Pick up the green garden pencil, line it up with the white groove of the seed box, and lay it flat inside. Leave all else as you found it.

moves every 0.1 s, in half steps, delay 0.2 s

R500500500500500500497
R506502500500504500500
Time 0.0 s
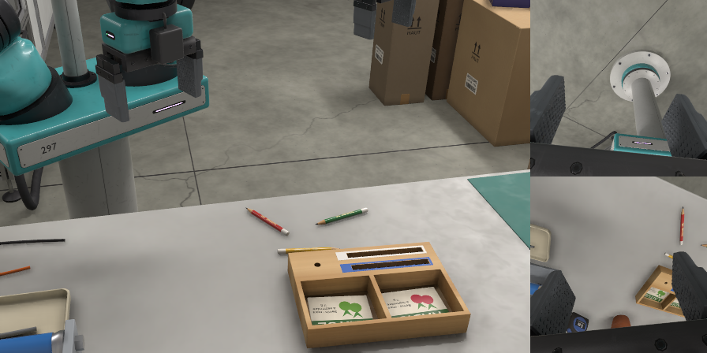C531 R469580425500600500574500567094 L554587517500600500425500434094

R514506504503512500496
R527512506504522499500
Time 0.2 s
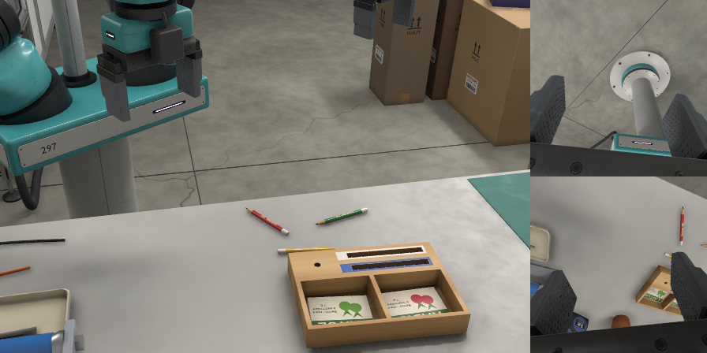C531 R470580425500600501576500565088 L554587516500600500425500434094

R536516508504530499496
R543516510504534499500
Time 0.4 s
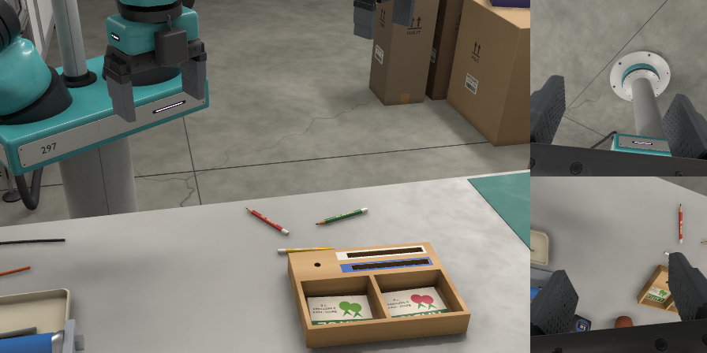C531 R472581426500600502580499560088 L554587516500600500425500434094

R543516510506536498497
R545518509506536498500
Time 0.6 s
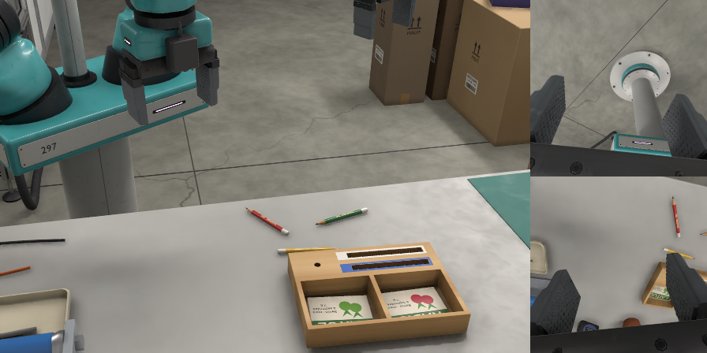C531 R478583427501600504589497546081 L554587517500600500425500434094

R545518509506536498496
R543518510506536498500
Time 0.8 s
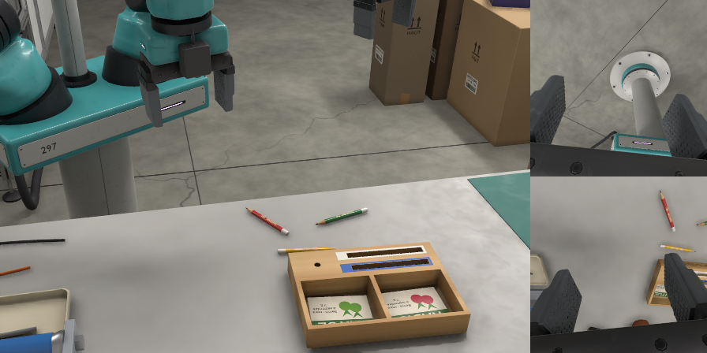C531 R483586428502600506594496533077 L554587516500600500425500434094

R542518508504536499497
R543520510507536499500
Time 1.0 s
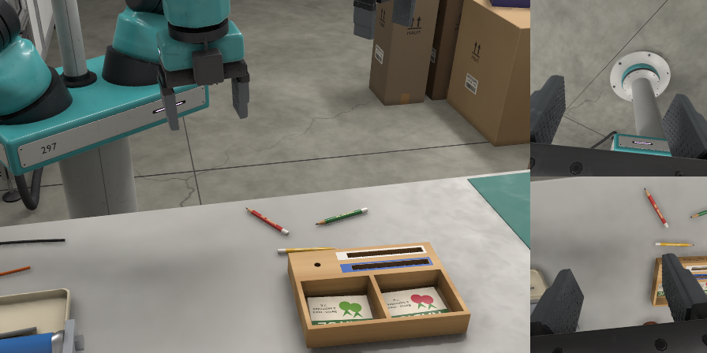C531 R488587429504600508598495519074 L554587516500600500425500434094

R542518508506534498497
R545520509506534498500
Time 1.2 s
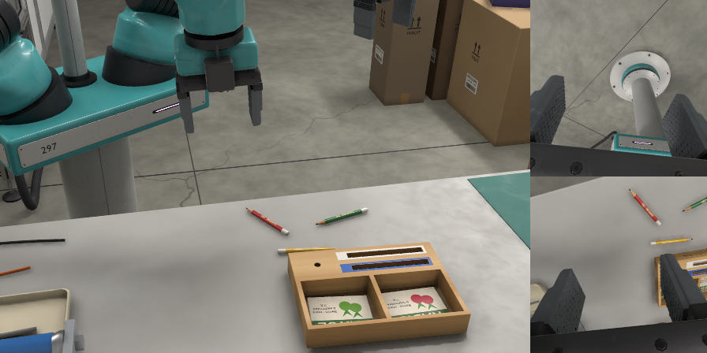C531 R492589430505599509599494508074 L554587517500600500425500434094

R543520510506534498496
R543520507504534499500
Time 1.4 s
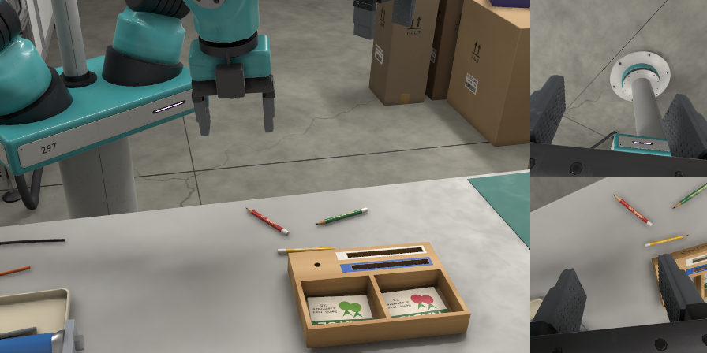C531 R497591431507599511600494495071 L554587517500600500425500434094

R545520509504536499497
R545522509506536498500
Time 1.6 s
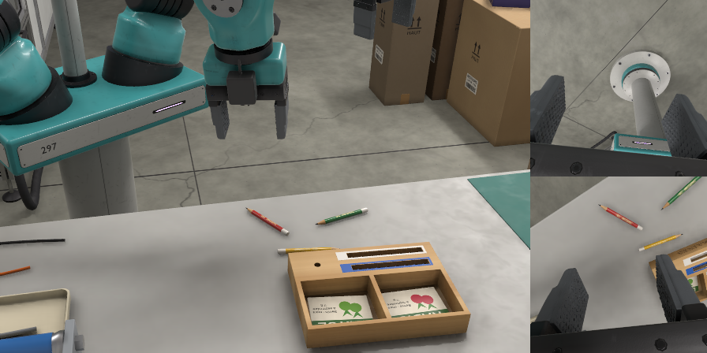C531 R503594432509599511597494478064 L554587516500600500425500434094

R542522508506536498497
R543524510507536499500
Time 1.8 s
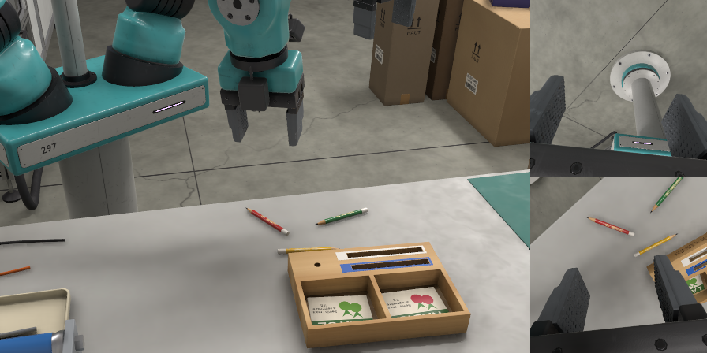C531 R506596433511599512594493468064 L554587517500600500425500434094

R545524509506534498496
R543528507506534498500
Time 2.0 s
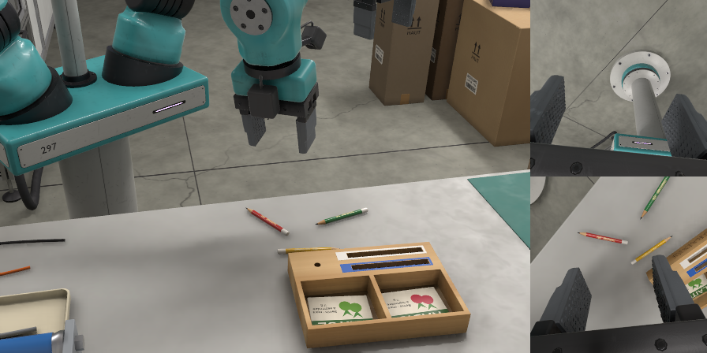C531 R511598434513598513589494455061 L554587517500600500425500434094

R543526507504536499497
R545530509504536499500
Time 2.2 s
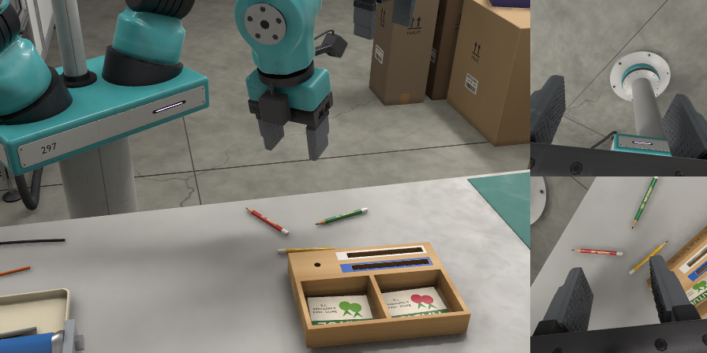C531 R517602435516598513580495440054 L554587516500600500425500434094

R545532509506536498497
R543534507506536498500
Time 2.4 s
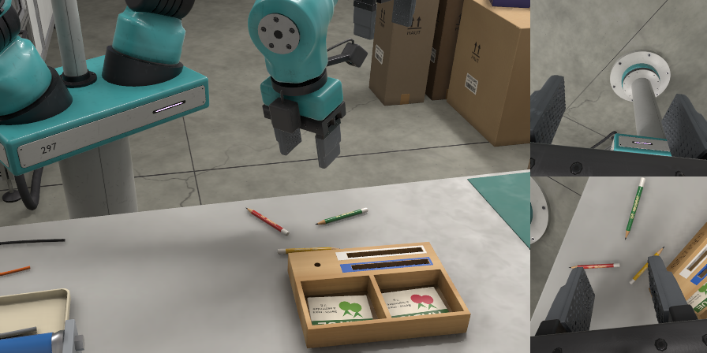C531 R523606436518598512571496429051 L554587517500600500425500434094

R542538508506534498500
R541542507504532499500
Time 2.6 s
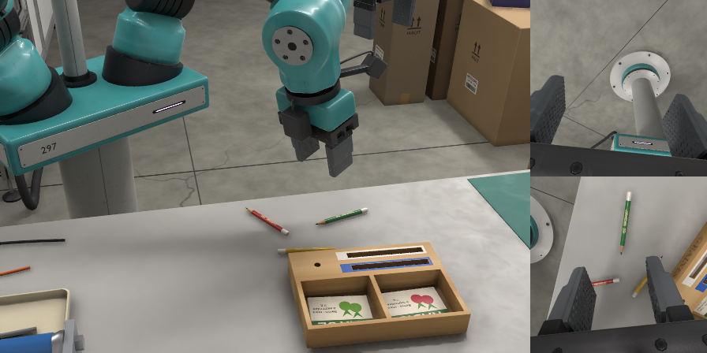C531 R526608437520597512563497422051 L554587516500600500425500434094

R534542505504528499500
R527540506503522497500
